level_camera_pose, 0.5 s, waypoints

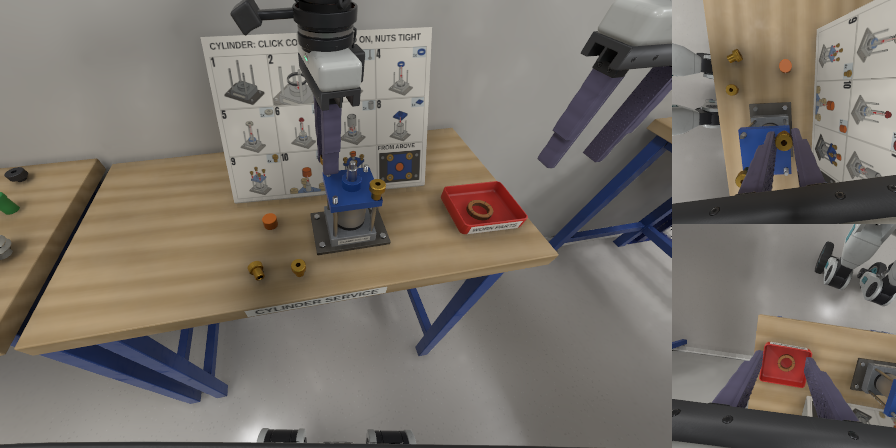R 326 226 313, 0 100 0, -98 0 -18, 62. L -13 276 364, -1 100 -1, -28 1 96, 23. Base. Head 0 50. Camera 424, 0 77 64, 100 0 0
R581556328500600500402500482062 L497569341499600499472501596023 B500500500 E500500

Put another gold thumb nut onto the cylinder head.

L497571341500600500464500593000
